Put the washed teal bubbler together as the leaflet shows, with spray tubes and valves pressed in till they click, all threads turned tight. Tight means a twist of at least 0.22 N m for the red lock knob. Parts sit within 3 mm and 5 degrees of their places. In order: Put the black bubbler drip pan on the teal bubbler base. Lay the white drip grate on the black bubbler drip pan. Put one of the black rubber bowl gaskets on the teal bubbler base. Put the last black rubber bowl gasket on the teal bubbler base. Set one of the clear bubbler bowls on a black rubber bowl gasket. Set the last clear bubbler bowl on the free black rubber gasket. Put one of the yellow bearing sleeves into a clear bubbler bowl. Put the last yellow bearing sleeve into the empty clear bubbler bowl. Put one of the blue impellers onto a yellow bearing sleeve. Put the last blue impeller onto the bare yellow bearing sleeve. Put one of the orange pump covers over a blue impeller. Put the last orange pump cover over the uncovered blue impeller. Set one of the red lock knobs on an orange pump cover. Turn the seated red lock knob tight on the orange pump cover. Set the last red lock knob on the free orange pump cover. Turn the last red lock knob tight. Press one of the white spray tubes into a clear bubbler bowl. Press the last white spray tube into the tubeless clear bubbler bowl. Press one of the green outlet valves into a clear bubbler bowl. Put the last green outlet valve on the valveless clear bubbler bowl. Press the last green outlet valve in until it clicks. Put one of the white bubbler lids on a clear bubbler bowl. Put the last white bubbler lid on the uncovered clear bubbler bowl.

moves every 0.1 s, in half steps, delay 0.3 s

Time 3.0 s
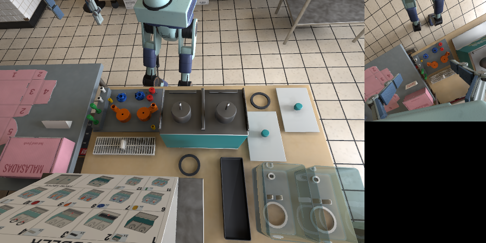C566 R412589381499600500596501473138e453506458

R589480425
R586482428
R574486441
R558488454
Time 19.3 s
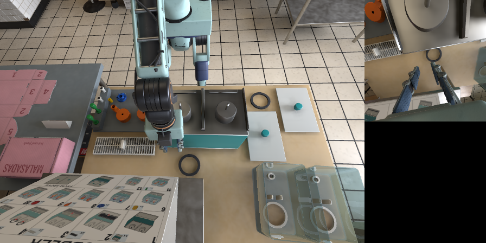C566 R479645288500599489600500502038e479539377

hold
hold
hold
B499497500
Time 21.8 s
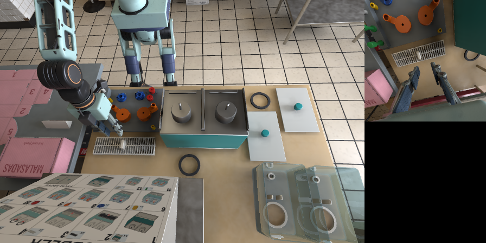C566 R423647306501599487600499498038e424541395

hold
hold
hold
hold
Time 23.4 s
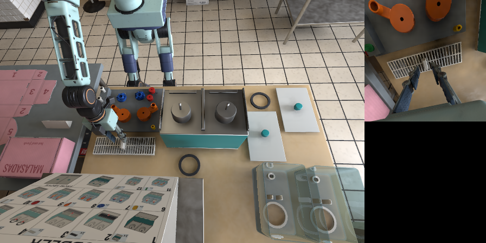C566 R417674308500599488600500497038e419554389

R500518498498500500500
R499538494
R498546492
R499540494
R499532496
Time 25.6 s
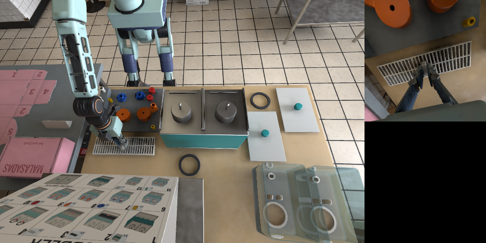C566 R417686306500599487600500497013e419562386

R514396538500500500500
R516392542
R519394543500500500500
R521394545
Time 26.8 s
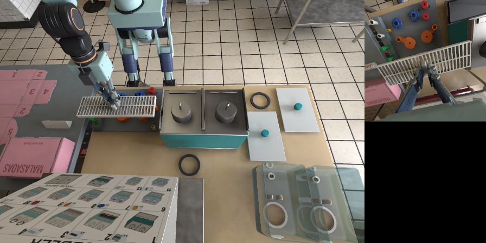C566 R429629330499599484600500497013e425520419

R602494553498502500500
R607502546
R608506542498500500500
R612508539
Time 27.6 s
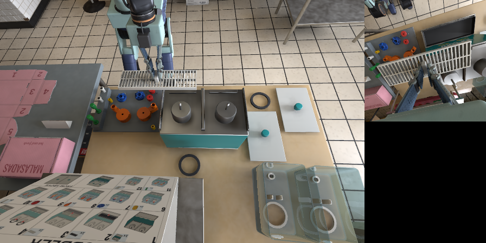C566 R471624353499598480600501496013e438512436

R598512542498500498500
R584518534498500498500
R557536521
R536560509
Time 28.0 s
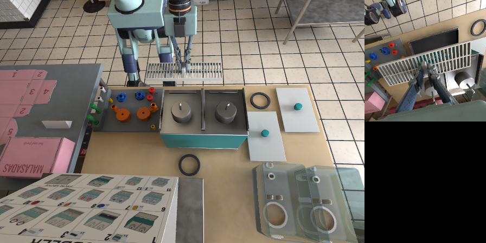C566 R495626363499598478600500496013e447514437

R515586495500500500500
R506604489
R503614485498500500500
R503610485
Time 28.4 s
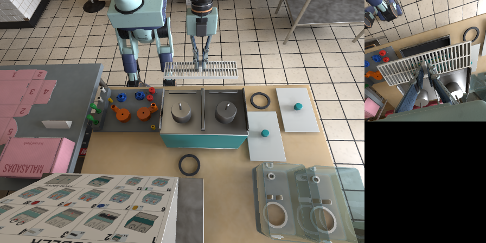C566 R509634368499597477600500495013e455518434

R504594487
R504576489
R500558492
R501546494
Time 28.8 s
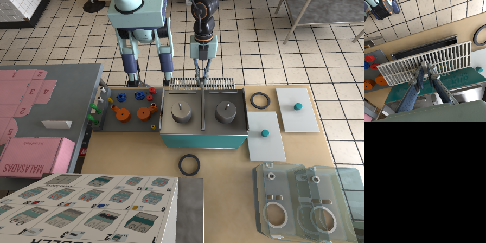C566 R510658365498597477600500495013e466528425

R501524496
R500506498
hold
hold
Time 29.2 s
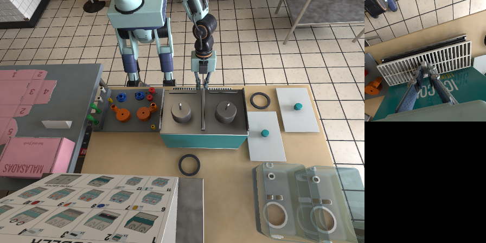C566 R511672364499597477600500495013e472536419

R499502494
R500506490
R500514492
R500516498
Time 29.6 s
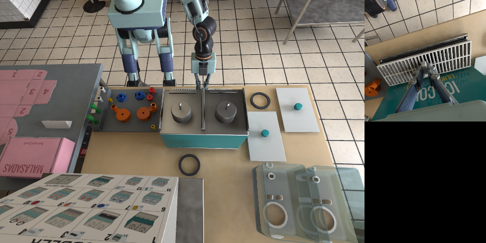C566 R511673363499597477600500495013e472537419

R499512504
R500506508
R501506504506500499500
R502510498514500499500
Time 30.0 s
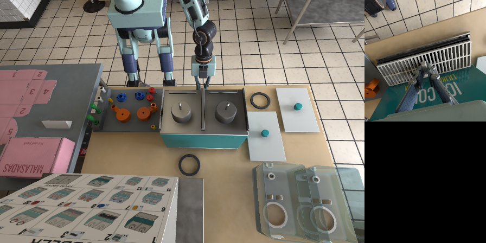C566 R511675362499597477600500495013e473539418

R501516494516500499500
R501518494512500498500
R500514498
R500510500
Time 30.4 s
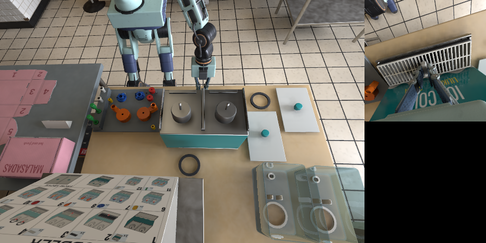C566 R511677363499598482600500495013e472540414

hold
R498502500
hold
hold
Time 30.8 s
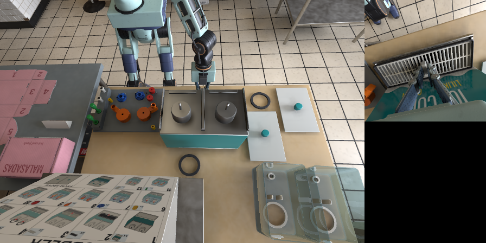C566 R511681362500599487600499495013e470544410

R498502500500500502513
hold
hold
hold
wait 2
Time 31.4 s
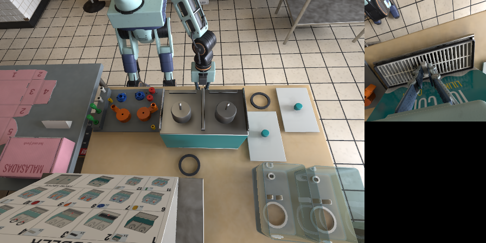C566 R511681362499599487600500495020e470544410

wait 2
R502482500500500500540e488490500
R503464504500500500540
R506458509502500500540
R512466518504500499540
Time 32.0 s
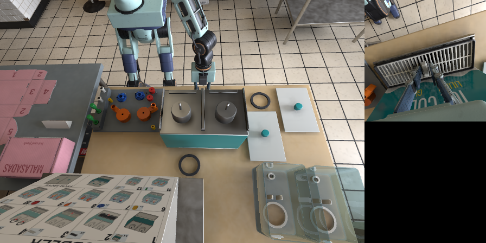C566 R511681362499599487600500495026e470544410

R522484530506502499540
R534500546510502498540
R544510559512500500538
R547514562512500500500
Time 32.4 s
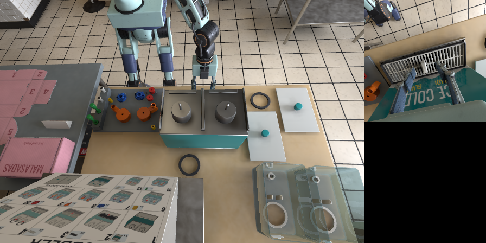C566 R513673365500599488600500495071e467540412

R542514557510500498500
R529512541508500498500
R516506521506500499500
hold
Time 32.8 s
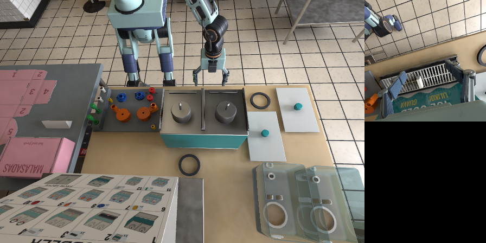C566 R522675377500600497600499494116e471541413

hold
hold
B500501500
B502505500
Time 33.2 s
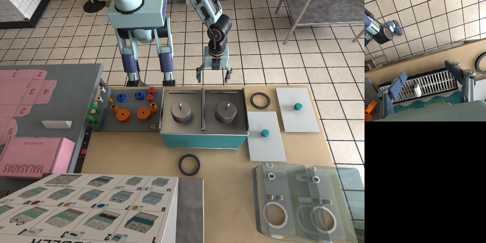C566 R525676381501600500600499494116e473542414

B503510500
B505515501
B506519501
B508523501
B509527501
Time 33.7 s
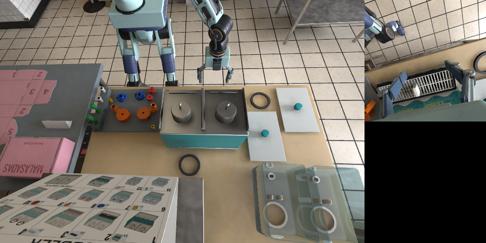C566 R526676381501600500600499494116e474542413

B510531501
B511533501
B512535501
B512536501
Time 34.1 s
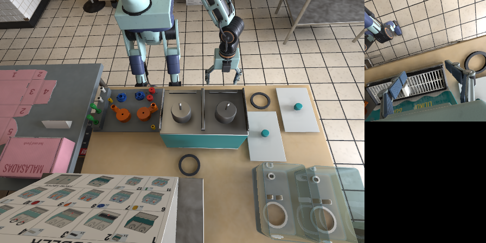C566 R537676377501600500600499495116e484542409

B512536501
B512537501
B511536501
B511535501
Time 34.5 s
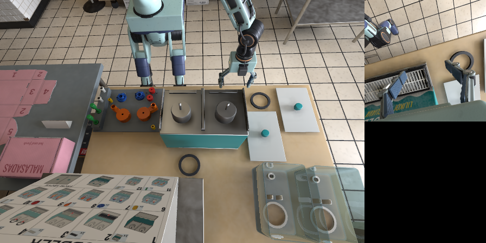C566 R552676372501600500600499495116e499542404

B511532501
B510530501
B508526501
B507523501
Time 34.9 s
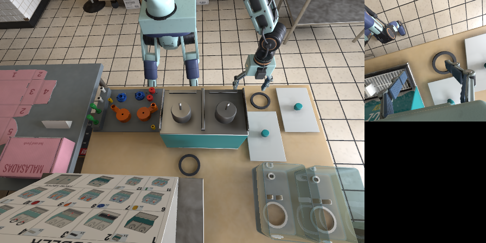C566 R568676367501600500600499495116e515542398

B506518501
B505514501
B503509500
hold
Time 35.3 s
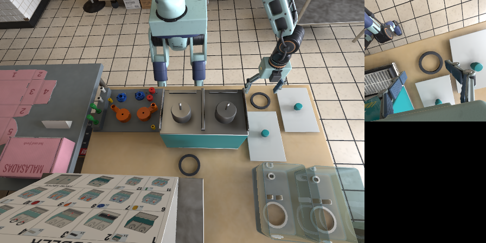C566 R579676363501600500600499496116e527542394

hold
hold
hold
hold
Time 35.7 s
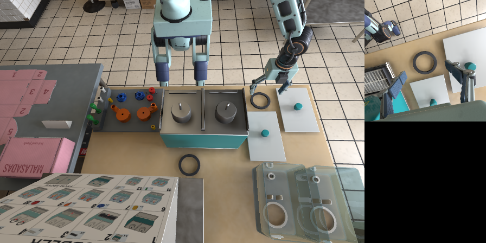C566 R584676361501600500600499496116e531542393

R495518497
R491534496500500502500
R493528497
hold
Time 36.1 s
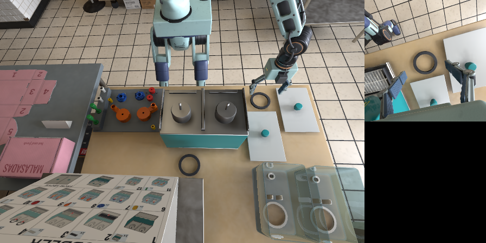C566 R584676361501600500600499496116e531542393

hold
hold
R502518500
R506538501500500498500
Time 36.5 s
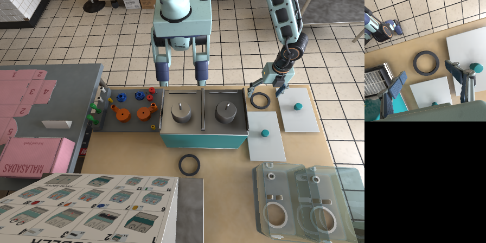C566 R583681361500600500600500496116e533545391

R506546501
R502540500
R500532498
R500522500
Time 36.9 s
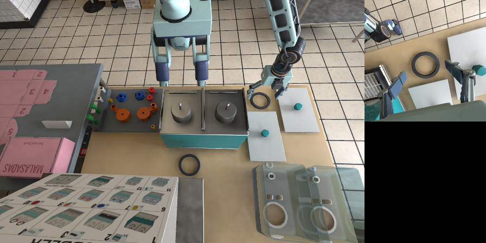C566 R584685361501600500600499496116e534548390

R500510500
hold
hold
R500500500500500500460
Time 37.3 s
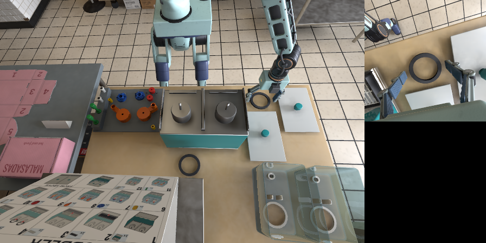C566 R584692361501600500600499496116e536553389

R500500500500500500460
R500500500500500500460
R500500500500500500460
R502500500500500498469
hold
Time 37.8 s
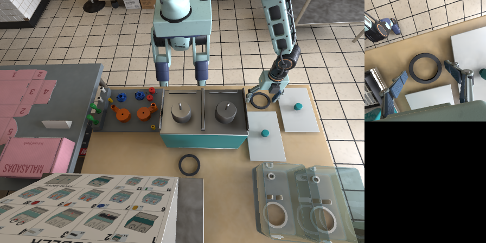C566 R584692361501600500600499496108e537553389

hold
hold
hold
hold
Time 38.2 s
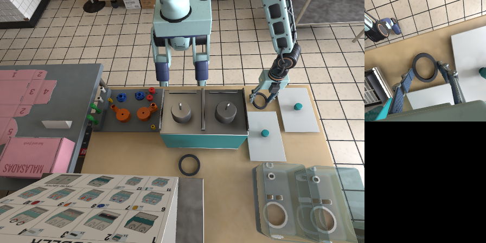C566 R583691360500600500600500495074e536552389

R500490500
R495466497
R484432489
R476410482502500500500
R471400477
R466394474504498501500
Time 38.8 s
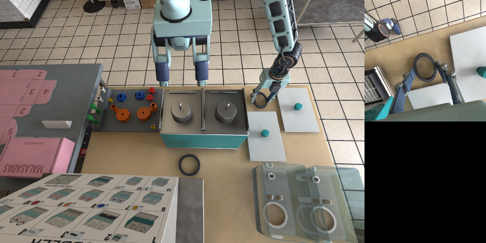C566 R583688360501600500600499496067e535550390

R462390475
R462388475504500499500
R465392476504500499500
R464392472504500501500
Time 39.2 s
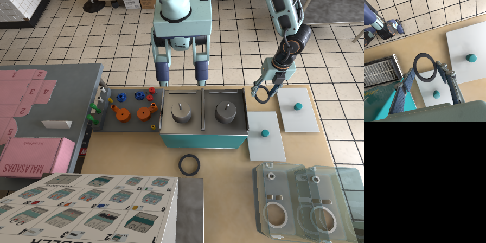C566 R577667356501600501600499496067e524537393

R464398470504500501500
R457408466504500501500e459478508
R442418456506500501500
R430432446506500501500
